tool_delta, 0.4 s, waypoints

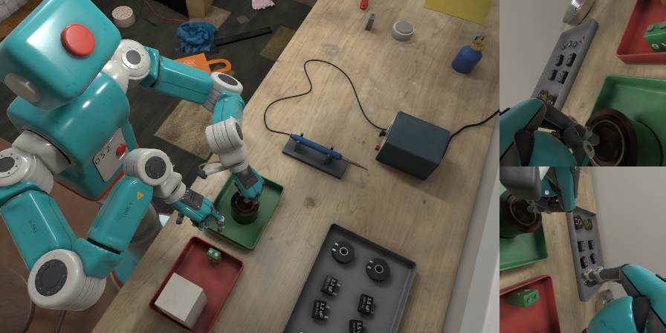R -75 676 257, -3 95 -30, 99 0 -12, 63, tips 10 -8 81, 16 69 82, 4 70 83, -6 26 43, -14 26 39. L 13 751 341, 0 100 0, -66 0 75, 0, tips 14 -29 53, 11 -32 82, 4 -29 49, -6 -26 44, -15 -26 39. Camera 1704, 2 87 49, 100 -3 0

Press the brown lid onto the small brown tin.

R500499500t500501500i500500500m500500500r500500500l500500499 L500500491t500500500m500501500r500500500l500500500
